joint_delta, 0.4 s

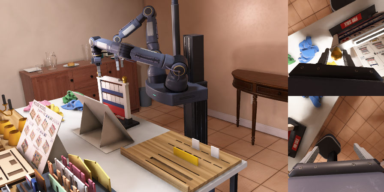R joints 3 -6 -30 120 -24 56 10, 269 -412 297, 0 0 -100, -52 -85 0, 110. L joints -25 78 63 47 109 -98 -125, 485 -190 317, 0 0 -100, 19 98 0, 42. Torso joints 587. Base. Camera 865 1778 737, -32 -90 -29, -93 35 -7

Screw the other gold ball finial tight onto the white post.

L496486464502535516996500 B500500500
